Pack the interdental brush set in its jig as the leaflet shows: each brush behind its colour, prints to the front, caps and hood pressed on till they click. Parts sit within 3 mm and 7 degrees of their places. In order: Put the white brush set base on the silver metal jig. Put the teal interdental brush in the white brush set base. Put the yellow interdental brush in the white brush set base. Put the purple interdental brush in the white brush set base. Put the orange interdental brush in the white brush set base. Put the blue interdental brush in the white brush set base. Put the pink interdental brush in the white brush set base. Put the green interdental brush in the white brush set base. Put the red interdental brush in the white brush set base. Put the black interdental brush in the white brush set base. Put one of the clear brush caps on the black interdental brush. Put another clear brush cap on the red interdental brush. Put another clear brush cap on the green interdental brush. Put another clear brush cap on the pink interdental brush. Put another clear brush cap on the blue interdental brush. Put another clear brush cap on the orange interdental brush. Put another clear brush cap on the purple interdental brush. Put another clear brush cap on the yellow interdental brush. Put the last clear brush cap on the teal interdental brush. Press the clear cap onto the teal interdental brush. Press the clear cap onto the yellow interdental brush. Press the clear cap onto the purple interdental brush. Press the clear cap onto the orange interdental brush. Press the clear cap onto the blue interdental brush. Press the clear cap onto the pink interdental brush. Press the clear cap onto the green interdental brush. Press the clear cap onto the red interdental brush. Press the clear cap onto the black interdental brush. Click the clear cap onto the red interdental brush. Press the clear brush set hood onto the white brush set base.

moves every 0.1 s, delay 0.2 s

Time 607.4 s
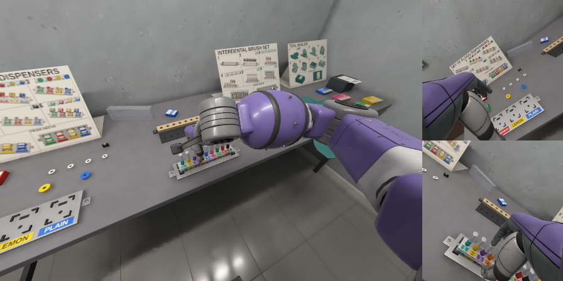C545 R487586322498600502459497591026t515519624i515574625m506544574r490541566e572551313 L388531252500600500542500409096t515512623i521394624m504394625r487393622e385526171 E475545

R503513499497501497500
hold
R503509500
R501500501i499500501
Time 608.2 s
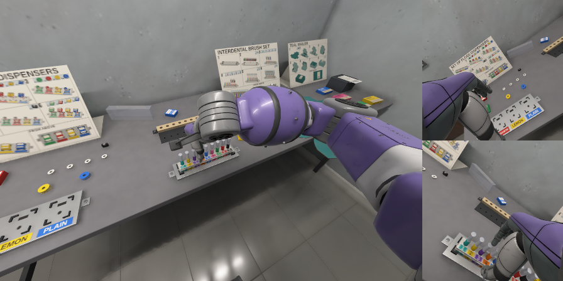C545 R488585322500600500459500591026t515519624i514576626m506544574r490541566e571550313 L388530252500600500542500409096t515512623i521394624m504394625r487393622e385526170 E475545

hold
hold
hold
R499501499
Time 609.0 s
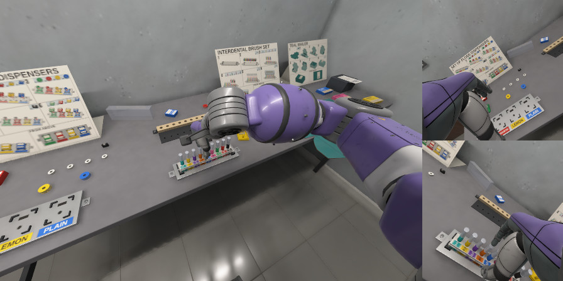C545 R492585324500600500459500591026t515519624i514575626m506544574r490541566e576549312 L388530252500600500542500409096t515512623i521394624m504394625r487393622e385526170 E475545

R503514498
R504514498i500499499
Ri501499500
Ri501498500
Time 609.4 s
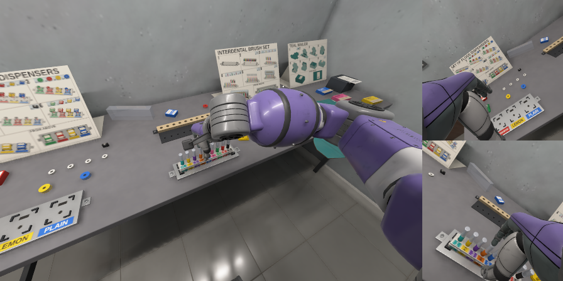C545 R492586324498600502458497591027t515519624i514576625m506544574r490541566e577550311 L388531252500600500542500409096t515512623i521394624m504394625r487393622e385526171 E475545

Ri501497501
Ri500496501
Ri500495501
R503513498
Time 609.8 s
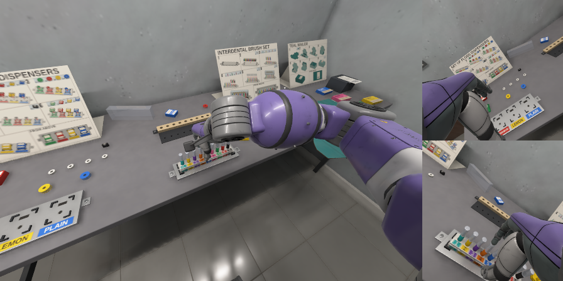C545 R492586324498600503458496591027t515518624i515578625m506544574r490541566e578550311 L388531252500600500542500409096t515512623i521394624m504394625r487393622e385526171 E475545

R504514498i500494500
Ri500494500
Ri500493500
R503514498
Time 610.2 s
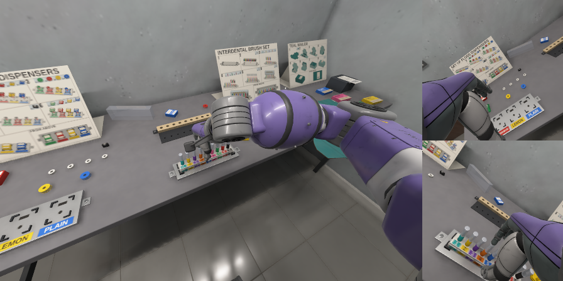C545 R492586324498600504458496591027t515518624i515577625m506544574r490541566e578550311 L388531252500600500542500409096t515512623i521394624m504394625r487393622e385526171 E475545

Ri500493500
hold
Ri500494500
hold
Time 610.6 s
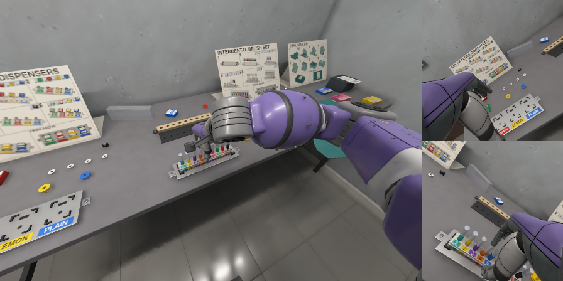C545 R492586324498600503458496591026t515518624i515575625m506544574r490541566e578550310 L388531252500600500542500409096t515512623i521394624m504394625r487393622e385526171 E475545

R503515497i501495500
R503516497
hold
hold
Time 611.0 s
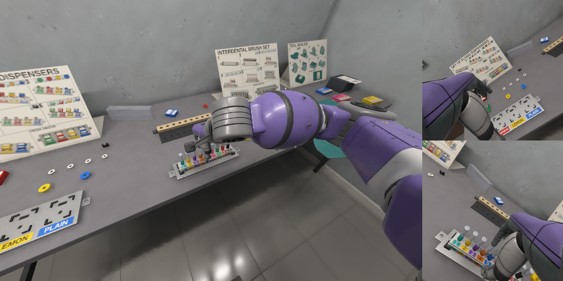C545 R492586324498600504458496591026t515518624i515574625m506544574r490541566e578551310 L388531252500600500542500409096t515512623i521394624m504394625r487393622e385526171 E475545

R502517498
Ri501495501
hold
hold
Ri500496501
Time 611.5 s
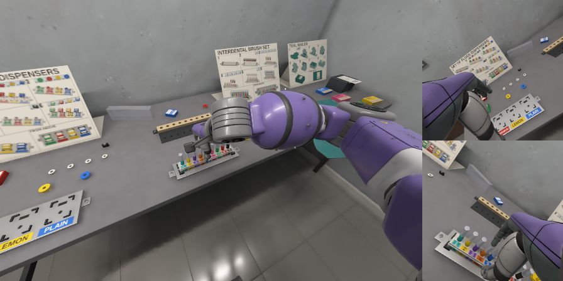C545 R492587325497600504458495591025t515518624i515574625m506544574r490541566e578551311 L388531252500600500542500409096t515512623i521394624m504394625r487393622e385526171 E475545

Ri500497500
R502515498
R501505499e496497502
R499494500e494492505
R498492501
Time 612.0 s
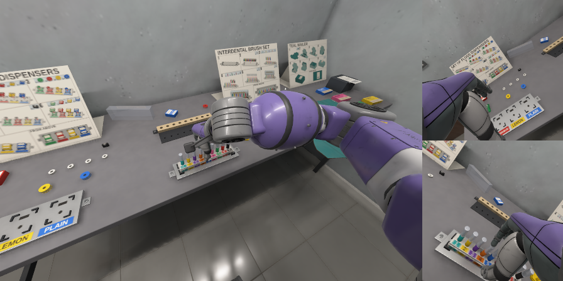C545 R492586324498600504458495591025t515518624i515574625m506544574r490541566e578551311 L388531252500600500542500409096t515512623i521394624m504394625r487393622e385526171 E475545

Ri500501500
Ri500503500
hold
hold
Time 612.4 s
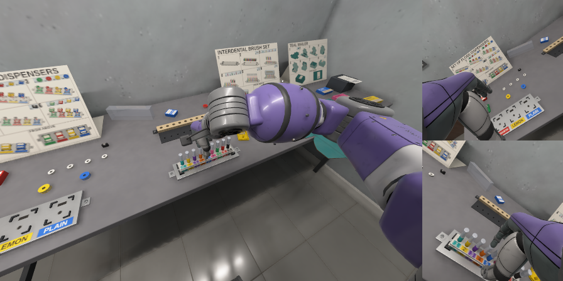C545 R492584324500600500458500591024t515518624i515571625m506544574r490541566e576548312 L388530252500600500542500409096t515512623i521394624m504394625r487393622e385526170 E475545

R500502501
R501504502501501500500
R501505502
R501505500
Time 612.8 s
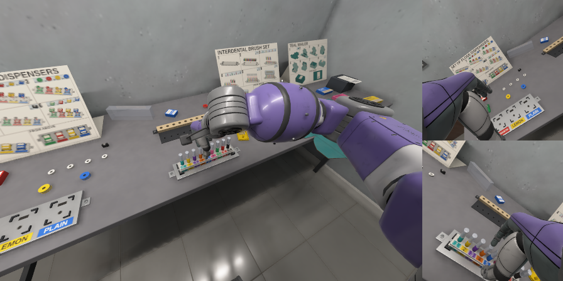C545 R492584324500600500458500591026t515519624i515574625m506544574r490541566e576549312 L388530252500600500542500409096t515512623i521394624m504394625r487393622e385526170 E475545

R501506500
R501508499
R502510499499500500500
R503512499i499501500
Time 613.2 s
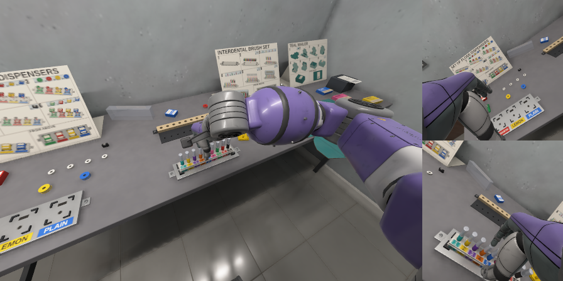C545 R492586325500600501459499591026t515519624i515574625m506544574r490541566e577549311 L388531252500600500542500409096t515512623i521394624m504394625r487393622e385526170 E475545

hold
hold
Ri500500501
hold
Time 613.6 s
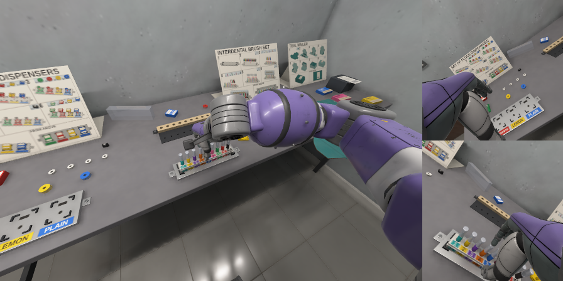C545 R492587325498600502459497591026t515519624i515575625m506544574r490541566e578550311 L388531252500600500542500409096t515512623i521394624m504394625r487393622e385526171 E475545

R502511498
Ri500497501
R502512497i501496501
hold
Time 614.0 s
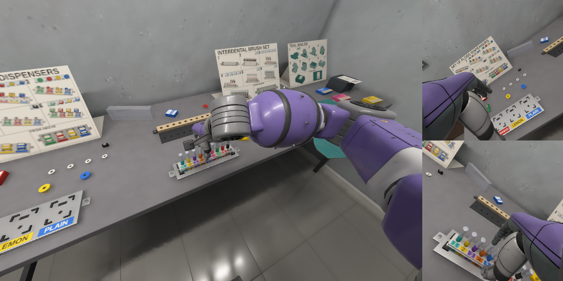C545 R492587325498600503459496591027t515519624i514578625m506544574r490541566e578550311 L388531252500600500542500409096t515512623i521394624m504394625r487393622e385526171 E475545

R502512497i501495500
Ri501494500
Ri501493500
hold
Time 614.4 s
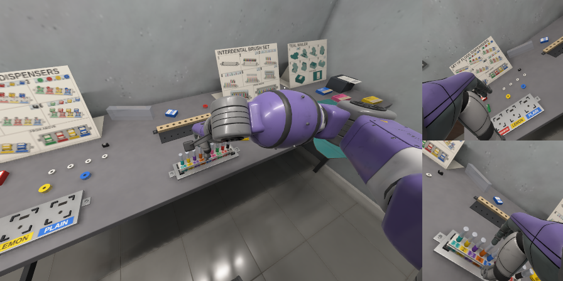C545 R492587325498600504459496591028t515518624i515578626m506544574r490541566e578550311 L388531252500600500542500409096t515512623i521394624m504394625r487393622e385526171 E475545

Ri501495500
hold
hold
R502512497
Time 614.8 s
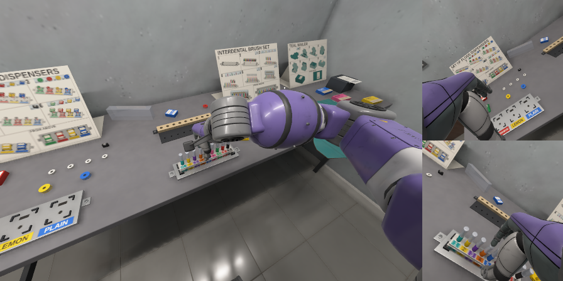C545 R492587325498600503459496591026t515518624i515574626m506544574r490541566e578550311 L388531252500600500542500409096t515512623i521394624m504394625r487393622e385526171 E475545

Ri500498500
R502513497i500499500
hold
hold
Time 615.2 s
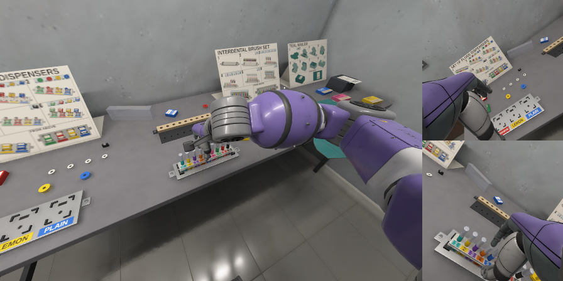C545 R492587325498600503459496591025t515518624i516573625m506544574r490541566e578550311 L388531252500600500542500409096t515512623i521394624m504394625r487393622e385526171 E475545

R502512499i500499501
Ri500500501
R502513499
R502513499
hold
